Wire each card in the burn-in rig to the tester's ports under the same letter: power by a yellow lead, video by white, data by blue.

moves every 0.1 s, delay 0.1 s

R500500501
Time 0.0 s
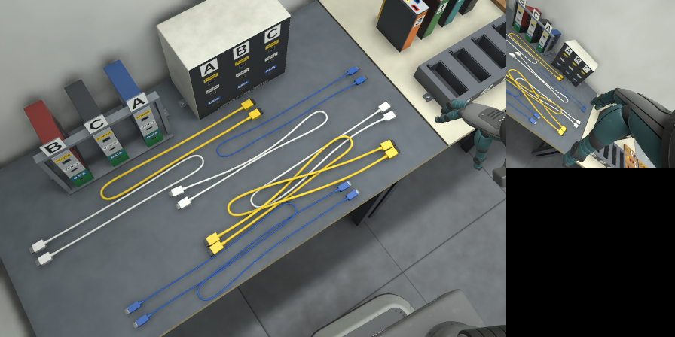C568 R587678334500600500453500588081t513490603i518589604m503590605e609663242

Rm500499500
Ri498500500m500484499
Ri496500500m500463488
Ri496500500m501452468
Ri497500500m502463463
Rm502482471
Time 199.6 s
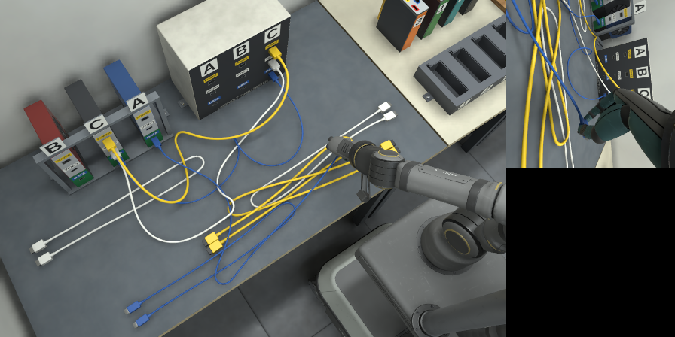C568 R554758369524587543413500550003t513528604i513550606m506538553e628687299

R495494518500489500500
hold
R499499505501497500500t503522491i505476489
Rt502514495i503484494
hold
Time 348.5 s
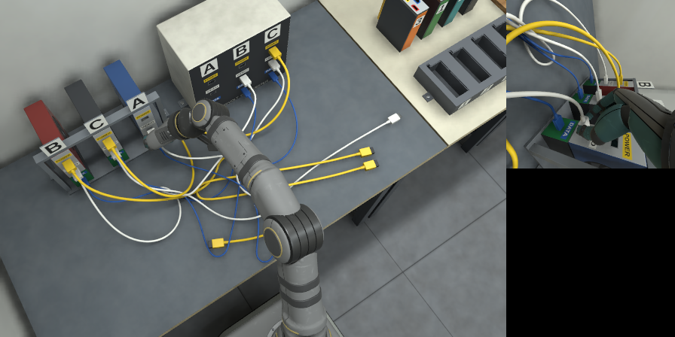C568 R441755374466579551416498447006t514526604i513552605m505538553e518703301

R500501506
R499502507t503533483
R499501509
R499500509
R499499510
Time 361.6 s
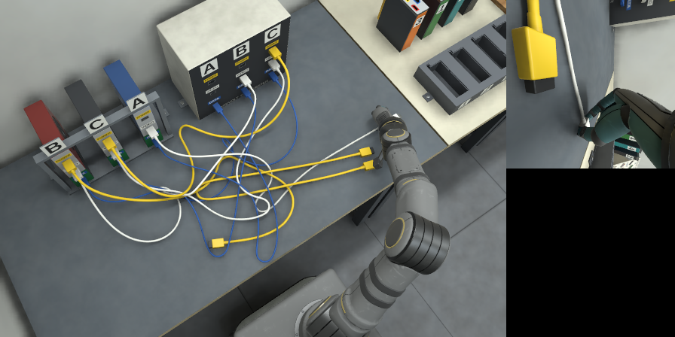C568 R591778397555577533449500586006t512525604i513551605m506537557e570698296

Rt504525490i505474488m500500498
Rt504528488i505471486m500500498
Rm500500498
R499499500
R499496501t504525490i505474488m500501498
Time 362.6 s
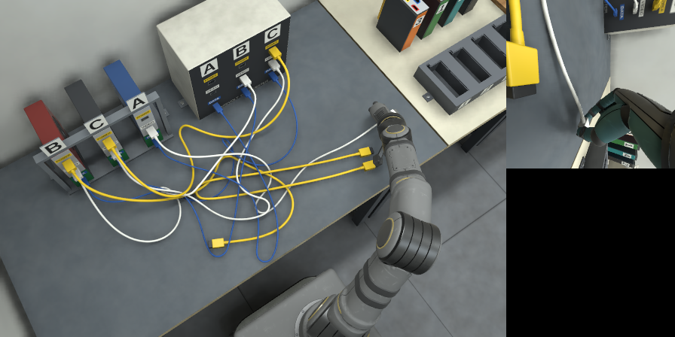C568 R587772398553577537443500582008t513524604i513551606m506538552e565696295

R453456505500477500500
R451456503500475500500
R450458500500475500500
R450458499500474500500
R449459498500474500500
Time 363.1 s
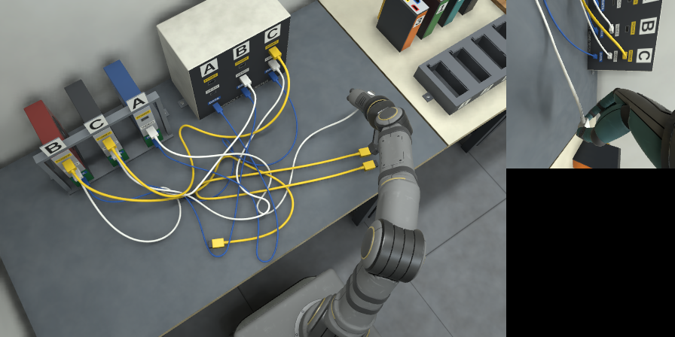C568 R568755400539576551420500561008t513524604i513551606m506538552e557691291

R449460498500474500500
R449461498500475500500
R448466497499475500500
R445472496499475501500
R441481495499476501500
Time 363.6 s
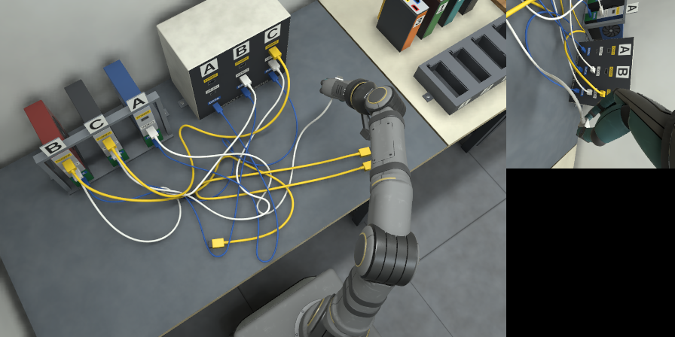C568 R547739399519577561404500529008t513524604i513551606m506538552e554689289

R438489494499477502500
R435495493499478502500
R435499492498478502500
R434500492498478501500
R434500492498478501500
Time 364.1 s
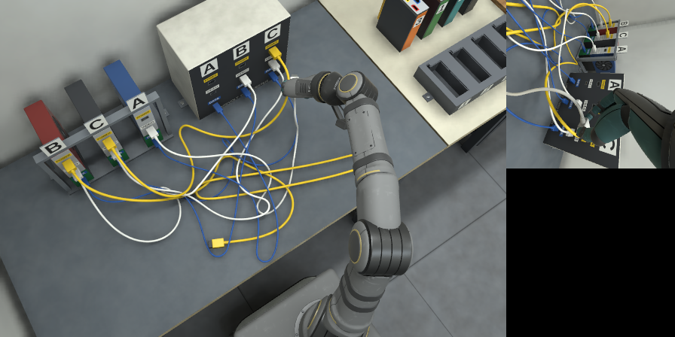C568 R521736397498578563400498498008t513524604i513551606m506538552e552690292

R434501492499478501500
R436503492499478501500
R441510493498478501500
R449520494498478501500
R459532496498480501500
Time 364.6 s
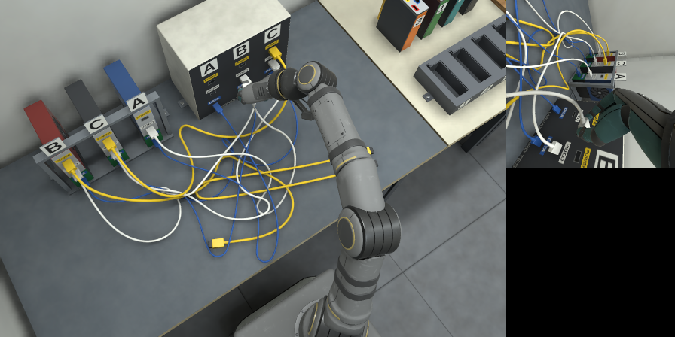C568 R495737393479579557405497468008t513524604i513551606m506538552e549695300

R469542499499482501500
R477544503499486501500
R482539507499490500500
R486528508499494500500
R490517509500497500500
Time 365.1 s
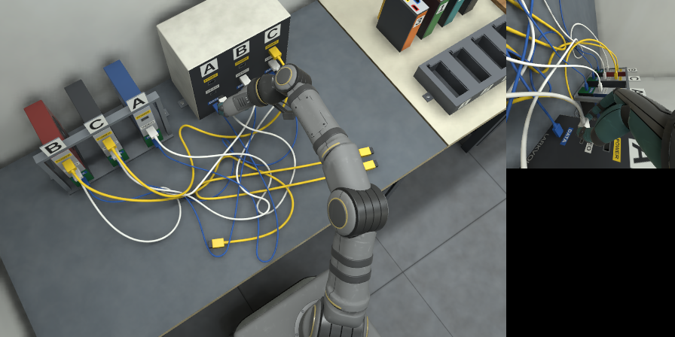C568 R483753394466580550414496449008t513524604i513551606m506538552e547704312

R494509507
hold
hold
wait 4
R501499499
hold
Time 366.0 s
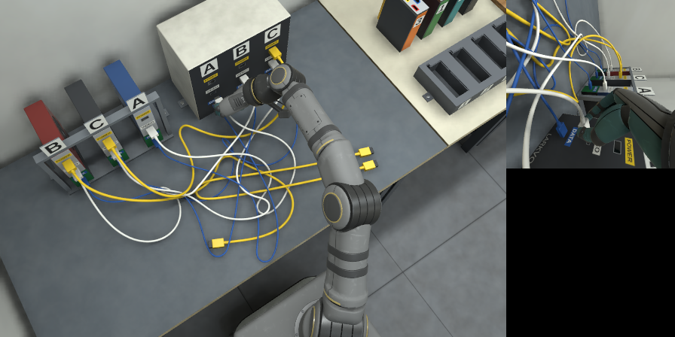C568 R481756396465580549415496447008t513524604i513551606m506538552e546708316

hold
hold
hold
R499499502500499500500
R497499504
R496498506500498500500
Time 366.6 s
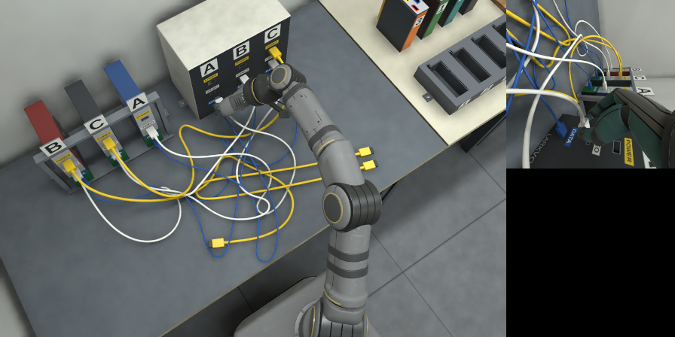C568 R481756396465580549415496447008t513524604i513551606m506538552e546708316

R495498506
R496498505
R497499505
R497499505
R497500505
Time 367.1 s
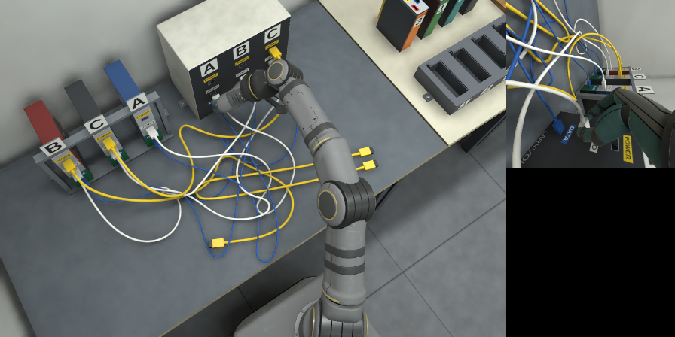C568 R480755398465580549416496446008t513524604i513551606m506538552e544711318

R498500504
R498500504
Rt501515495i503485494
Rt500518494i503482493
Rt501521493i504479491
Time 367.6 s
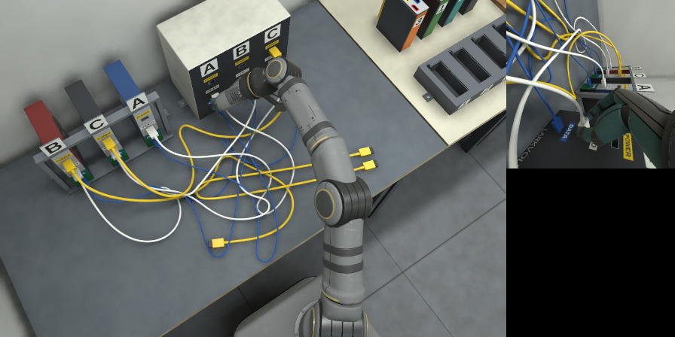C568 R479755399464580548416496446008t514524604i513551605m506538552e543713319

R499500502t501524491i504477489
Rt501526490i505474488
Rt502529488i506472486
R499501502t503534483i506468481
R499501503t504535482i507467480
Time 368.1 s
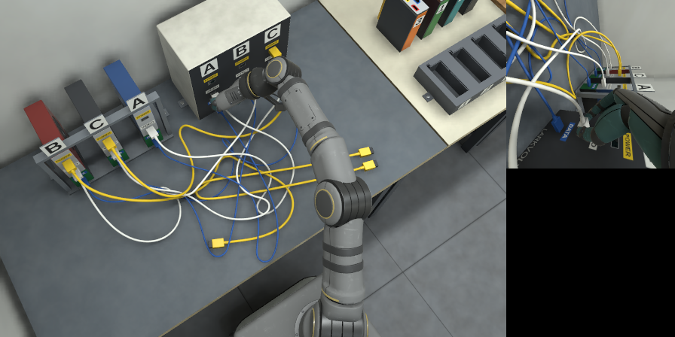C568 R479755399465580548416496446007t513525604i513551605m506538552e543713319

R499502505t503535482
R499502507
R498501508
R498500509
R498499508
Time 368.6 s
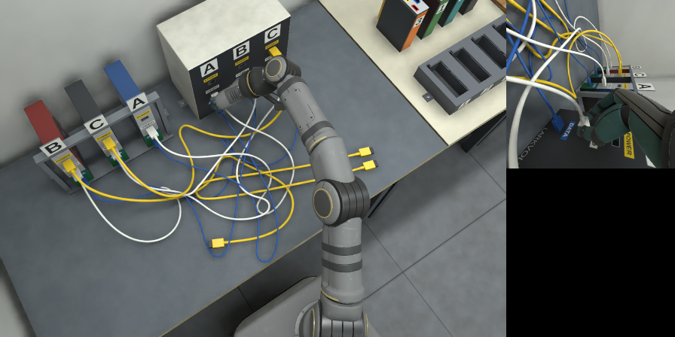C568 R479755400464580548416496445007t514526604i513551605m506538552e542714320

R498499508
R498500507
R498502506
R498504505
R498506505
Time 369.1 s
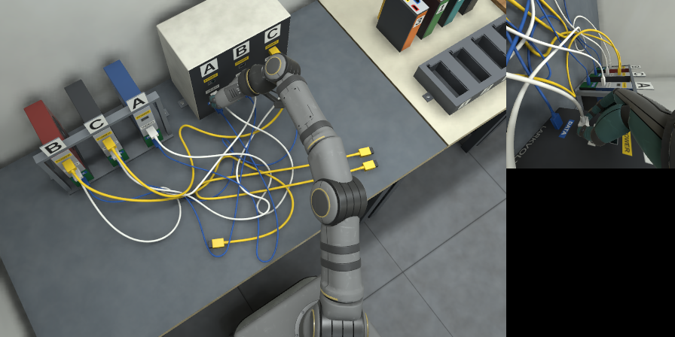C568 R479755401464580548416496445007t513526604i514551605m506538552e541715321

hold
R499503505
R499501506
R499498506
R499498506
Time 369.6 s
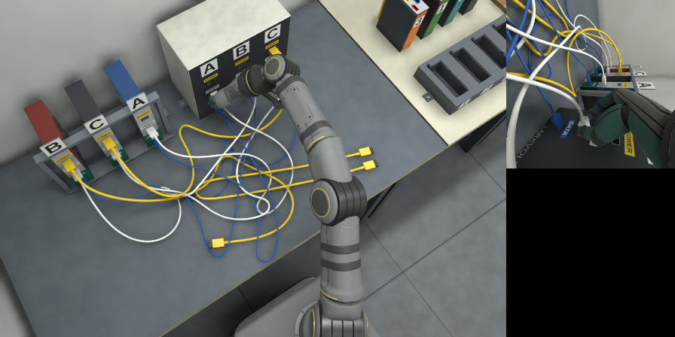C568 R478756401464580548416496445006t513526604i513551605m506538552e541716321

hold
R499501506
R499504505501500500500
R499505505
hold
hold
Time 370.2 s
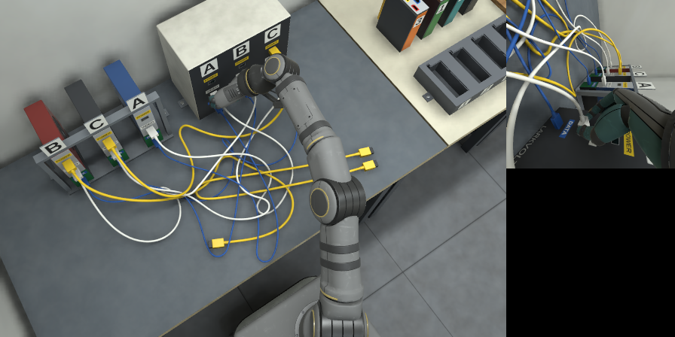C568 R478756401464580548417496445006t514526604i514551605m506538552e541716321

R500502506
R500501505
R500501504
R500501502
R501500499
R501500497
hold
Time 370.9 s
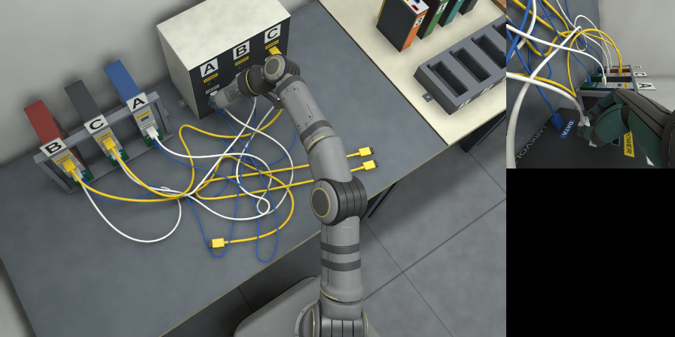C568 R478756400464580548417496445006t513526604i513551605m506538552e541715321

hold
Rt503528488i506471485
Rt501521492i504477490
Rt502525490i505474487
Rt502521493i504479491
Rt501507498i501492498
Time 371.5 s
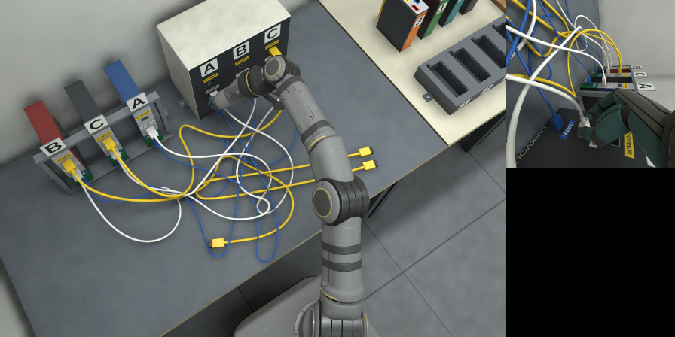C568 R478756400464580549416496445007t512525604i514551606m506538552e542714320

Rt501500500i500501500
Rt500499500i500501500
Rt500499500i500502500
Rt500498500i500502500
Rt501495499i500505499m500500501
Rt501494499i500506499m500499505
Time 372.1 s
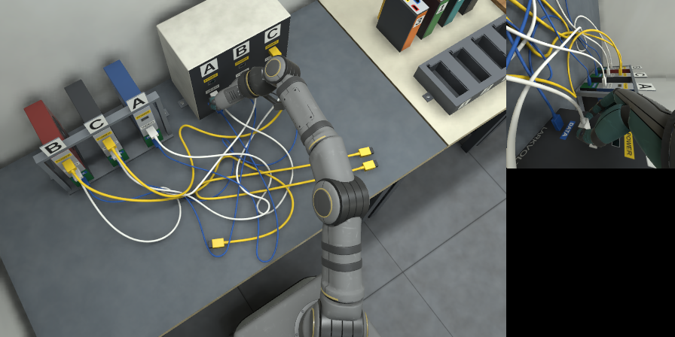C568 R479756400464580549416496445012t512522605i513554606m506538552e542714320

Rt501496500i500505500m500498506
Rt500499500m500499507
Rm500500505
Rm499500504
R501498500
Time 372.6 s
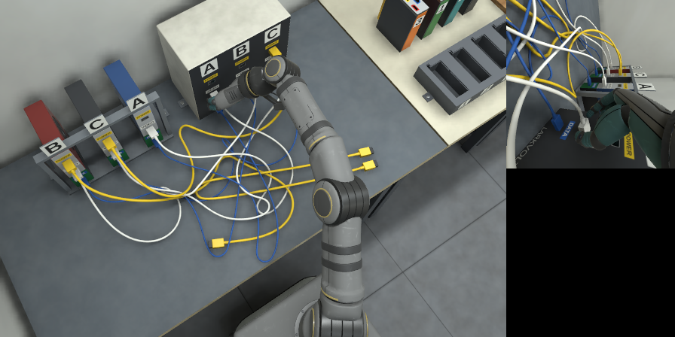C568 R479756400464580549416496445018t513518604i513560606m506537560e542714320

R503495497
R505490493m500500501
R509482487
R512474483500501500500
R515466481500503500500
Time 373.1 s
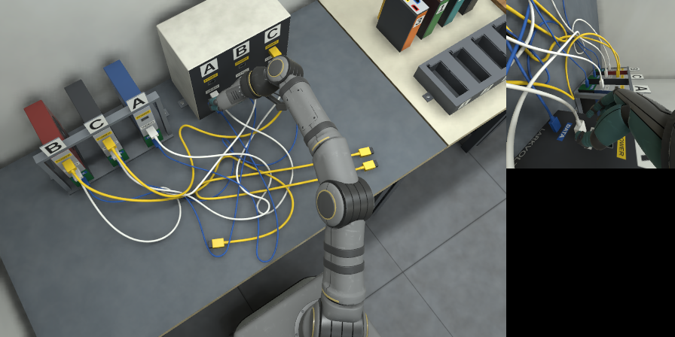C568 R480752398464580549416496445018t513518604i513560606m505536562e543711318

R516460481500506500500
R517458484500510500500
R518458487500514499500
R522466488500518499500
R528474487500521499500
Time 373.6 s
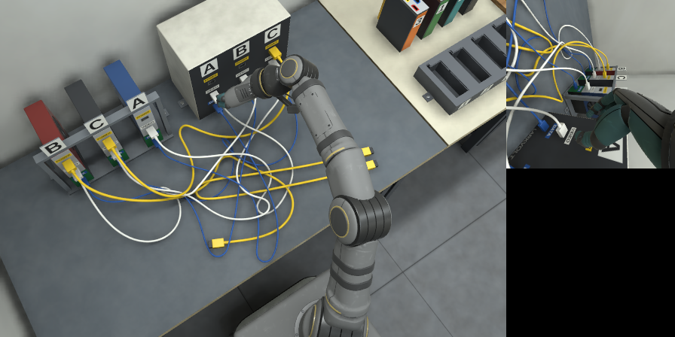C568 R487737391471580553411497455018t513518604i513560606m505536562e547699307

R535485485501523500500
R540492482501524500500
R544498481501524500500
R545500480500525499500
R546500481500525499500
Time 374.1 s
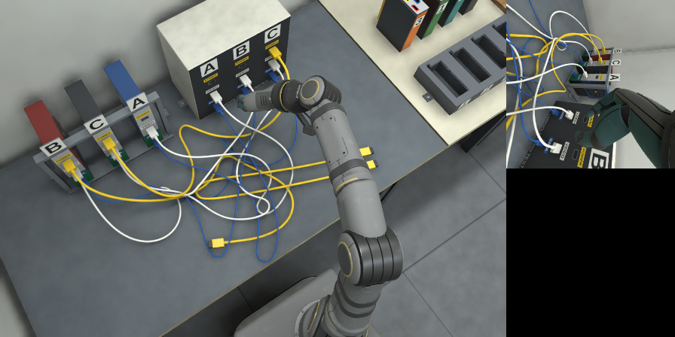C568 R502731385489579560401497486018t513518604i513560606m505536562e547688288

R546500481500525499500
R546500481500524499500
R546500481500524499500
R546500481500525499500
R546500481501525499500
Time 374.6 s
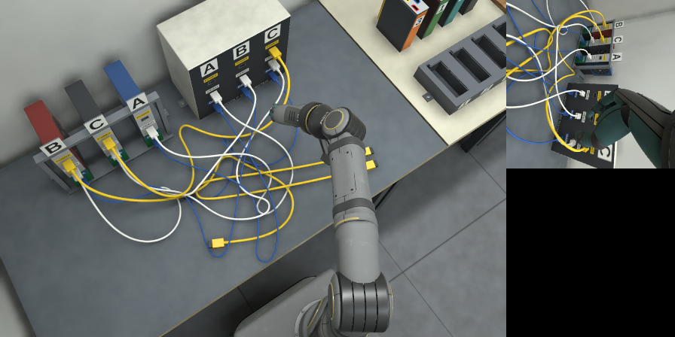C568 R521731377510579561402498519018t513518604i513560606m505536562e541684270

R546500481500525499500
R546500481500525499500e479504473
R546500482500524499500e479505477
R545502483500524499500e479506481
R541507485500524499500
